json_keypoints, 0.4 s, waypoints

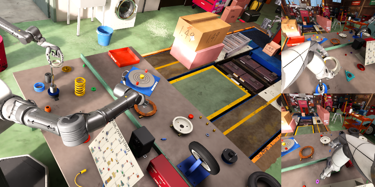R 526 -632 1238, 40 29 -87, 52 -85 -4, 104, tips 9 -10 133, 25 112 135, 7 113 135, -11 113 131. L 566 14 1167, -33 -51 -79, -85 53 1, 42, tips 12 -12 134, 18 -91 136, 7 -48 68, -11 -47 60. Base. Camera -357 -916 2171, 70 21 -68, 46 -86 21
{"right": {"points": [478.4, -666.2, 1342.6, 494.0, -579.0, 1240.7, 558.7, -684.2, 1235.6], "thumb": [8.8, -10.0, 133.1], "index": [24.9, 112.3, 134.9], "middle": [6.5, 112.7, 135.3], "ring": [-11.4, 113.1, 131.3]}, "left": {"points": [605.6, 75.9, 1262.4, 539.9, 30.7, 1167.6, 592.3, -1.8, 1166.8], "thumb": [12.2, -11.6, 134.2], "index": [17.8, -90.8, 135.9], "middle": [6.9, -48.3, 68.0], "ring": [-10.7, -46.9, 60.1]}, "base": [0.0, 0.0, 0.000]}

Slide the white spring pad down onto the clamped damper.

{"right": {"points": [479.1, -665.5, 1342.6, 494.6, -578.3, 1240.7, 559.4, -683.5, 1235.5]}, "left": {"points": [611.1, 121.7, 1243.7, 548.1, 78.5, 1148.3, 585.5, 51.1, 1147.3], "thumb": [16.2, -53.6, 124.2], "index": [20.6, -49.3, 125.3], "middle": [6.9, -48.3, 67.9], "ring": [-10.7, -47.0, 60.1]}, "base": [0.1, -0.1, 0.000]}
